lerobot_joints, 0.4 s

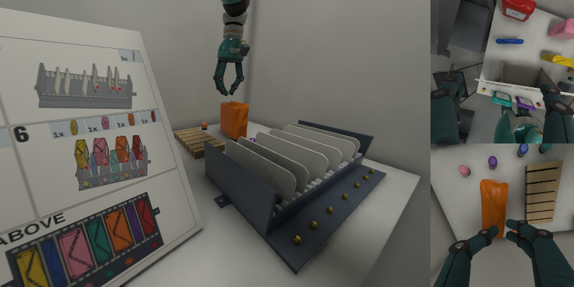R joints 129 18 123 84 72 75 38, 518 -475 166, 9 -2 -100, 30 95 1, 11, tips 0 -15 145, 12 14 147, -12 14 146. L joints 121 58 -65 79 -72 113 -36, 507 169 357, 0 0 -100, 0 -100 0, 126, tips 0 75 145, 12 -74 147, -12 -74 147. Torso joints 447. Base. Head -45 24. Camera 170 -65 202, 65 -64 -41, -71 -71 0
{"right_j1.pos": 128.7, "right_j2.pos": 18.5, "right_j3.pos": 122.9, "right_j4.pos": 83.7, "right_j5.pos": 72.0, "right_j6.pos": 74.6, "right_j7.pos": 38.0, "right_grip.pos": 9, "right_thumb_x.pos": 0.0, "right_thumb_y.pos": -14.6, "right_thumb_z.pos": 145.1, "right_index_x.pos": 11.5, "right_index_y.pos": 13.6, "right_index_z.pos": 146.7, "right_middle_x.pos": -11.5, "right_middle_y.pos": 13.5, "right_middle_z.pos": 146.4, "left_j1.pos": 121.1, "left_j2.pos": 57.8, "left_j3.pos": -65.1, "left_j4.pos": 79.1, "left_j5.pos": -72.1, "left_j6.pos": 112.6, "left_j7.pos": -36.0, "left_grip.pos": 100, "left_thumb_x.pos": 0.0, "left_thumb_y.pos": 75.1, "left_thumb_z.pos": 145.4, "left_index_x.pos": 11.5, "left_index_y.pos": -74.1, "left_index_z.pos": 146.5, "left_middle_x.pos": -11.5, "left_middle_y.pos": -74.1, "left_middle_z.pos": 146.5, "t1.pos": 446.6, "forward.pos": 0.0, "left.pos": 0.0, "turn_left.pos": 0.0, "pan.pos": -44.9, "tilt.pos": 24.1}

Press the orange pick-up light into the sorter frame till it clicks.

{"right_j1.pos": 119.0, "right_j2.pos": 23.7, "right_j3.pos": 122.6, "right_j4.pos": 55.9, "right_j5.pos": 75.2, "right_j6.pos": 75.1, "right_j7.pos": 56.6, "right_grip.pos": 9, "right_thumb_x.pos": 0.0, "right_thumb_y.pos": -14.3, "right_thumb_z.pos": 145.1, "right_index_x.pos": 11.5, "right_index_y.pos": 13.8, "right_index_z.pos": 146.7, "right_middle_x.pos": -11.5, "right_middle_y.pos": 13.7, "right_middle_z.pos": 146.3, "left_j1.pos": 121.1, "left_j2.pos": 57.8, "left_j3.pos": -65.2, "left_j4.pos": 79.1, "left_j5.pos": -72.1, "left_j6.pos": 112.6, "left_j7.pos": -36.0, "left_grip.pos": 100, "left_thumb_x.pos": 0.0, "left_thumb_y.pos": 75.1, "left_thumb_z.pos": 145.4, "left_index_x.pos": 11.5, "left_index_y.pos": -74.1, "left_index_z.pos": 146.5, "left_middle_x.pos": -11.5, "left_middle_y.pos": -74.1, "left_middle_z.pos": 146.5, "t1.pos": 446.6, "forward.pos": -0.2, "left.pos": -0.1, "turn_left.pos": 0.0, "pan.pos": -44.8, "tilt.pos": 24.1}
